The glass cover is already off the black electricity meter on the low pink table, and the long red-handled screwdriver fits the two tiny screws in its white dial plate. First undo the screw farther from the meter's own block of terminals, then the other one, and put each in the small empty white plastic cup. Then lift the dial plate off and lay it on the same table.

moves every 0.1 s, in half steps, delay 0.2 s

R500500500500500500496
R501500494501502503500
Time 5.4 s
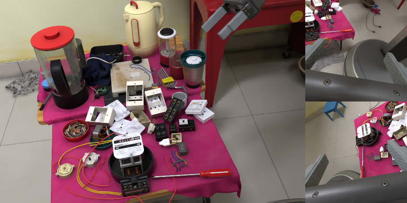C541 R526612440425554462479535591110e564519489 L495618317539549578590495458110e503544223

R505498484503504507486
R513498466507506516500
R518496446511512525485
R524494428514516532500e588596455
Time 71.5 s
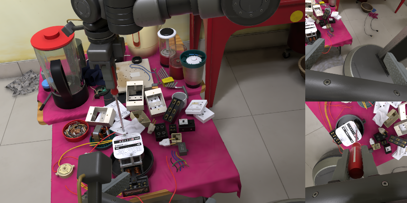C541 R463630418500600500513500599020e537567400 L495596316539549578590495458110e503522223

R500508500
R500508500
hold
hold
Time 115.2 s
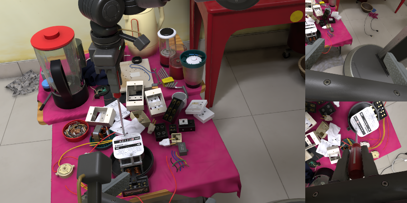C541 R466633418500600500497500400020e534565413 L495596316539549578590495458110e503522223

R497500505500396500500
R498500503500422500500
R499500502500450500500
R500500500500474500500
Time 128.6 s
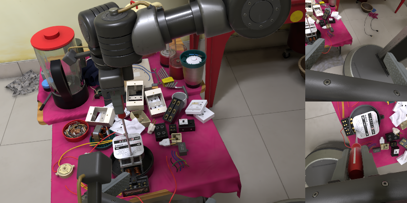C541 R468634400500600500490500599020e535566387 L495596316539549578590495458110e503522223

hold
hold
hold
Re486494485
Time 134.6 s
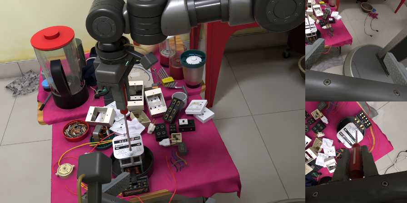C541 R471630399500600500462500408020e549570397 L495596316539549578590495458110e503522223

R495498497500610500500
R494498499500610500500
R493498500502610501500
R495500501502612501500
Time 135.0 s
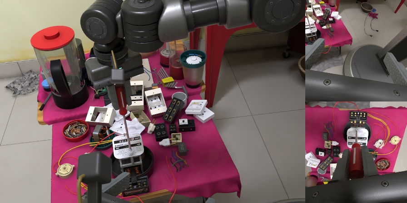C541 R470630398500600500406500466020e547569396 L495596316539549578590495458110e503522223

R495500501500610500500
R495498501500612500500
R495500504500610500500
R497500505500612500500e473494486
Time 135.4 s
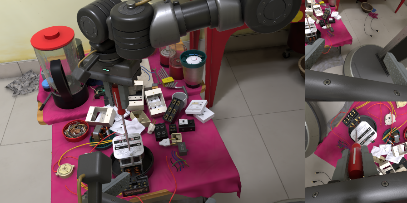C541 R469630399500600500412500547020e542569395 L495596316539549578590495458110e503522223

R498500503500602500500
R499498506500590500500
R500498504501566498500e488496497
R499500502501542498500e499500506
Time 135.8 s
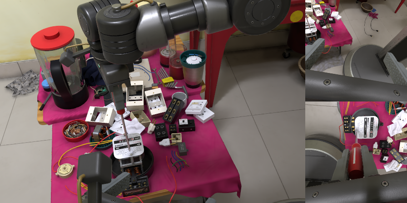C541 R468630400499600500471500596020e536567391 L495596316539549578590495458110e503522223

R502500501500520500500
hold
hold
R500500500
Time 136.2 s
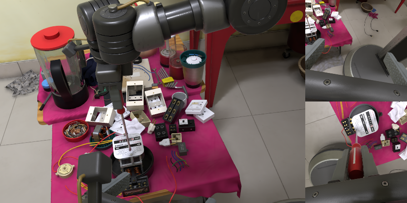C541 R468630400500600500499500600020e535567391 L495596317539549578590495458110e503522223

hold
R500500500500500500500
R500504500500502500500
R500510500500506500500
R500514500
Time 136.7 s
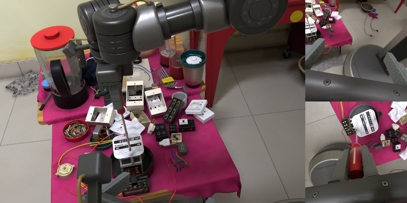C541 R468630400500600500499500600020e535567391 L495596316539549578590495458110e503522223

R502512501
R500510500
R500508500
R500504500
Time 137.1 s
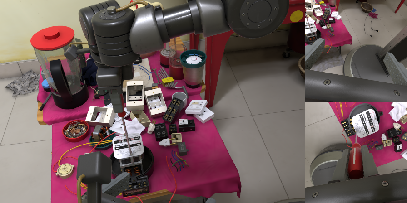C541 R468633400500600500501500600020e535566387 L495596316539549578590495458110e503522223

R502504501
hold
hold
R502500501
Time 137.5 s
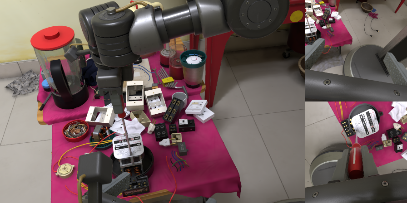C541 R468633400500600500501500600020e534566386 L495596316539549578590495458110e503522223

R502496501
hold
hold
R502502501
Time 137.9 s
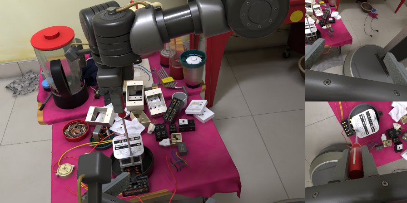C541 R468633400500600500501500600020e535566387 L495596317539549578590495458110e503522223

R500506500
hold
L500500500
hold
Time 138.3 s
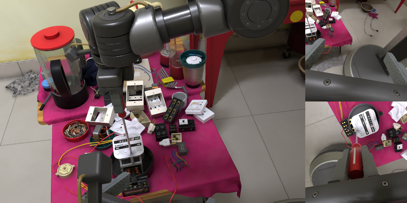C541 R468633400500600500501500600020e535566387 L495596316539549578590495458110e503522223

hold
hold
R501500498
R501496498
hold
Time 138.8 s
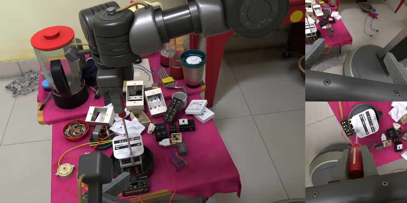C541 R468633400500600500501500600020e534566387 L495596316539549578590495458110e503522223

R500498500
R500502500
R500506500
hold
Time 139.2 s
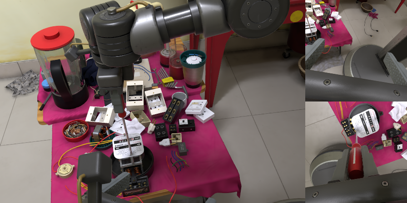C541 R468633400500600500501500600020e535566387 L495596316539549578590495458110e503522223

hold
hold
hold
hold
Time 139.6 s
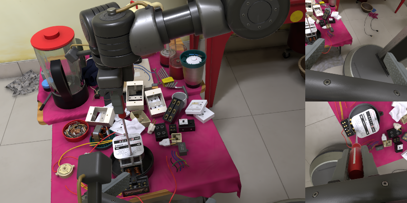C541 R468634400500600500501500600020e535566386 L495596316539549578590495458110e503522223

hold
hold
Re488494486
Re476490474
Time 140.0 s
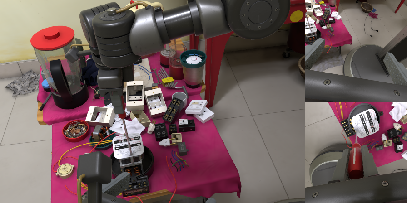C541 R468634400500600500501500600020e535566386 L495596316539549578590495458110e503522223

R498500499e475488468
R498500499500474500500e494496494
R499500497500428500500
R502500497500394500500
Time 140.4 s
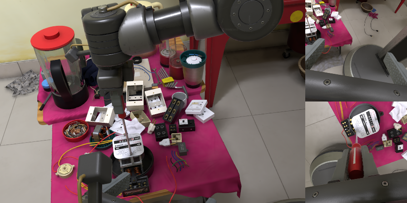C541 R468634400500600500499500600020e531564381 L495596316539549578590495458110e503522223

R504500498500384500500
R505500496500382500500
R505500496500382500500
R507500497500382500500
